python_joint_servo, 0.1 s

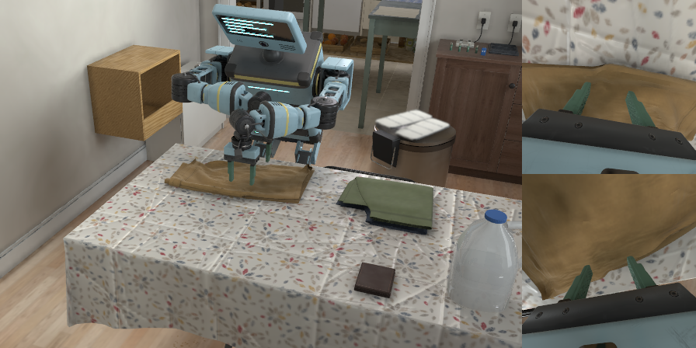R joints 130 5 -92 95 -86 89 -90, 453 55 802, 0 -1 -100, -1 -100 1, 64. L joints 126 10 -86 59 88 -93 50, 645 62 802, 1 0 -100, 0 -100 0, 64. Torso joints 256. Base. Camera 2232 667 1690, -84 -28 -45, -33 94 2
right.servo_j([2.275, 0.087, -1.599, 1.654, -1.496, 1.549, -1.569])
right.gripper.move(0.064)
left.servo_j([2.200, 0.166, -1.506, 1.038, 1.530, -1.622, 0.872])
left.gripper.move(0.064)
torso.move(0.256)
base.move(0.000, 0.000, 0.000)

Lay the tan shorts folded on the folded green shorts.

right.servo_j([2.273, 0.087, -1.602, 1.656, -1.499, 1.547, -1.567])
left.servo_j([2.197, 0.166, -1.507, 1.038, 1.528, -1.620, 0.872])
